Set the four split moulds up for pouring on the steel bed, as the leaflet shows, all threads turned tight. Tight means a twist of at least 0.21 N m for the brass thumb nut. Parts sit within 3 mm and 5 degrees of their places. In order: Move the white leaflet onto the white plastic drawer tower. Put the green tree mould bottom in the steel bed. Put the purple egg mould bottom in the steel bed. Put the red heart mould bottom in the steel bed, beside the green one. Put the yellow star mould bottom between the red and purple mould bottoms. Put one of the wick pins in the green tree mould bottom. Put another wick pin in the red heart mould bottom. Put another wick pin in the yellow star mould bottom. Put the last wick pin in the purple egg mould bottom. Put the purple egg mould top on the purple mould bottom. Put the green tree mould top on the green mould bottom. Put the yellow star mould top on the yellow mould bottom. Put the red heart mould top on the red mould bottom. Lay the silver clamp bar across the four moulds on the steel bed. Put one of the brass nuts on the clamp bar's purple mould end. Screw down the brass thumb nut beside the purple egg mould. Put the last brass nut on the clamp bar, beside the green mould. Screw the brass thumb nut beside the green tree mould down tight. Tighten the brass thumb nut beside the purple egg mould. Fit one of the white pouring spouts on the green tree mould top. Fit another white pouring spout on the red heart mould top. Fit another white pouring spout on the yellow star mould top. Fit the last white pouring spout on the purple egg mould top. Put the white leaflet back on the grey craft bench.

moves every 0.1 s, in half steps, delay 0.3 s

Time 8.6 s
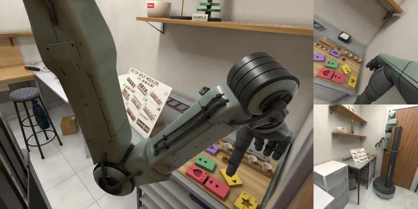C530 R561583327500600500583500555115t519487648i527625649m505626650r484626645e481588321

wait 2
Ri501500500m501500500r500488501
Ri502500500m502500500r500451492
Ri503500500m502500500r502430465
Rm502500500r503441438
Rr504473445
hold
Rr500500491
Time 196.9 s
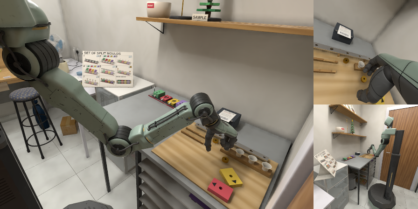C530 R572630386501600501597498524059t519517649i530595650m508595650r487548580e469618379

R514512460
R507512480497502499500
R503510494
R501506502
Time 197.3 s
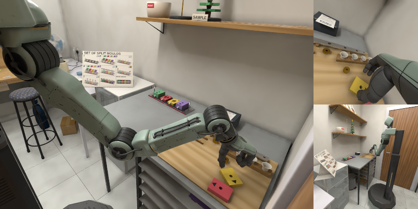C530 R579631366501600501598498518059t519517649i530595650m508595650r487548580e474613370

hold
R498500501
hold
R500500500
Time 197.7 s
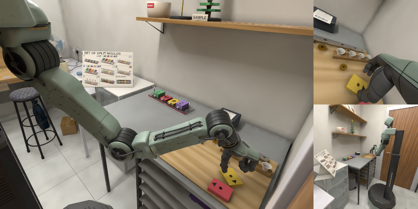C530 R580634363502600500599498517059t519517649i530595650m508595650r487548580e474613369

hold
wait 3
R500520500
R498540501
R498548501
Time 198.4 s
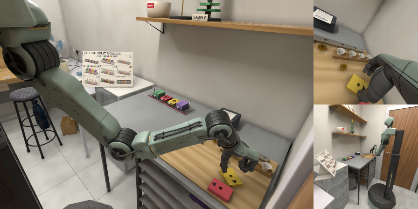C530 R580634363502600500599498517059t519517649i530595650m508595650r487548580e474613369

R498542501
R500528500
R500516500
hold
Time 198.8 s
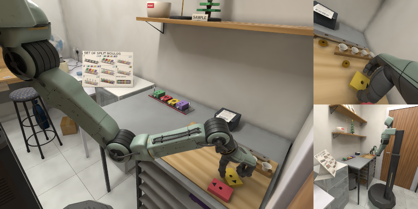C530 R580642363502600500599499517059t519517649i530595650m508595650r487548580e472615370

hold
R500500500
hold
Rt500502500i500498500m500498500
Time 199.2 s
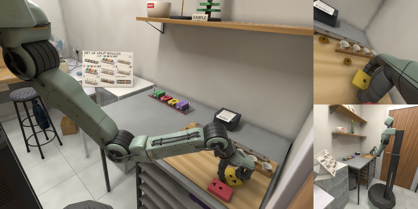C530 R580645363502600500599498517059t519517649i530595650m508595650r487548580e470617370

Rt500505500i500495500m500495500
Rt500505500i500495500m500495500
Rt500505500i500494500m500495500
Rt500503499i500498499m500498499
Rt501511498i500495499m500495498r500501497
Rt501519497i499492498m500492497r500500496
Rt501520497i499491499
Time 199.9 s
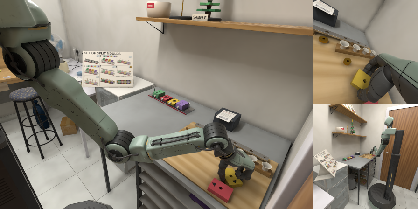C530 R580645363502600500599498517053t519519649i531591650m508591650r487548580e470617370

R498496501502502499500t501520497i499490499m500491498r500500497
R497480506502506499500r500500497
R493466516500512500500r500500497
R483466535500528500500r500500497
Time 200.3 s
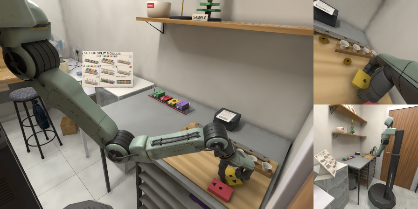C530 R580645363502600500599498517051t519521648i530591650m508591649r487548576e470617370

R474476554498544501500r500501497
R469486566498552501500
R468494569500554500500r500501497
R468500569501556502500
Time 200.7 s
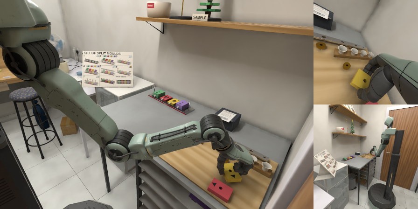C530 R578640367502600501600498505050t519521648i531591650m508591650r487549573e469618373

R470502568499556503500
R471504565498552501500t502519497r500501498
R472508560498548501500
R479512547499538503500
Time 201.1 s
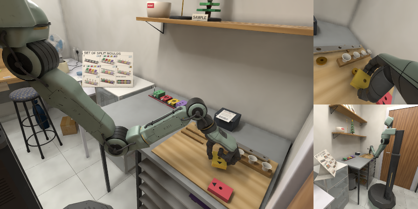C530 R571638381502600500594498465050t519521648i531591650m508591650r487550569e464623386

R486512531499526503500
R493514516
R499512505500504500500
hold
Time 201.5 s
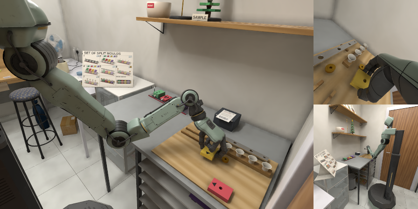C530 R565639394502600499576498435050t520521648i531591650m508591650r487551567e463622396

R498500501
hold
hold
R500500500
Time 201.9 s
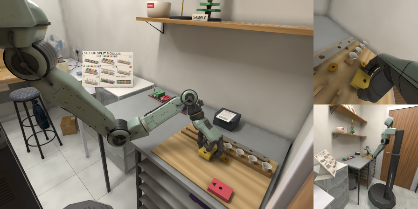C530 R564642396502600499572498430050t520521648i531591650m508591650r487551567e463623398

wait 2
R500508500
R500514500
R499516498
R499512498
R500508500
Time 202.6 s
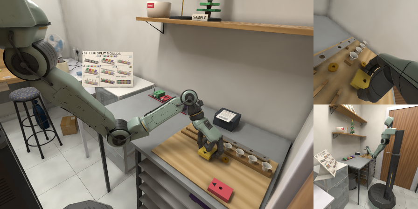C530 R564643396502600499572498430050t520521648i531591650m508591650r487551567e463623398

R500502500500498500500
hold
R500500500500500500500
Rt501515498i499492499m499493499r500501500
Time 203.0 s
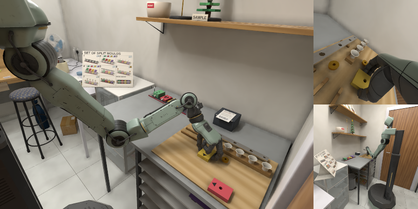C530 R564645396502600499572498430050t519521648i531591650m508591650r487551567e462623397

Rt500505500i500497500m500498500
Rt500499500i500501500m500501500r500499500
R500500500r500499500
Ri500501500m500501500
R500498500t500499500i500501500m500501500
R500494500t500497500i500503500m500503500
R500480500500492500500t500493500i500507500m500506500r500499504
R500464500500480500500t500491500i500509500m500509500r500499506
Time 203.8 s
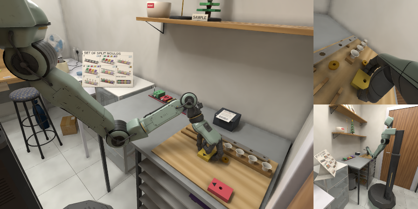C530 R564645396501600499572498431054t520519649i531592650m508592650r487551567e462623397

R502462499500464500500t500491500i500510500m500510500r500500508
R501470497500450500500r500499507
R501478497500444500500r500499506
R502482496500444500500
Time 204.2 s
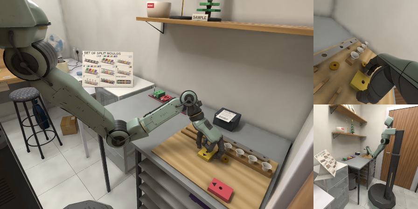C530 R564641396502600499577498436067t520513649i531599650m508598650r487550571e462623397

R503486498503442501500
R502488499503442501500r500500501
R501490497502444499500
R502490496502444499500
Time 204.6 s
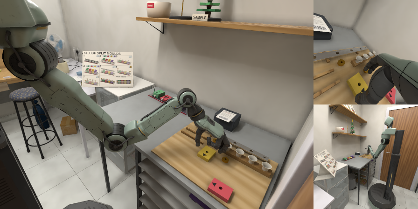C530 R565635395502600499596498471079t520507649i531605650m508605650r487548579e461624391

R502490496500442500500
R502492496500442500500
R502494499503444501500
R502496499503444501500
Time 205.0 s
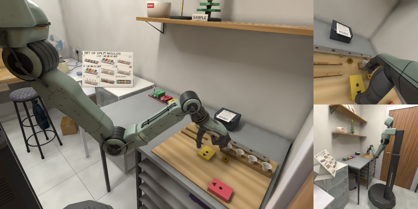C530 R565633395502600500599498515079t520507649i531605650m508605650r487548580e463624385

R502500496501450502500
R502504496501458502500
R500508500501474502500
R500512500
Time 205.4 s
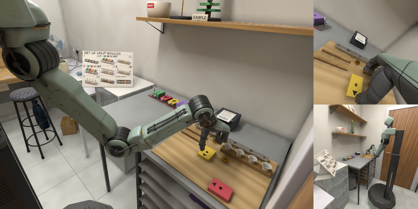C530 R565632395502600501583498556079t520507649i531605650m508605650r487548580e469619379

R500506500502498499500
hold
R500500500
hold
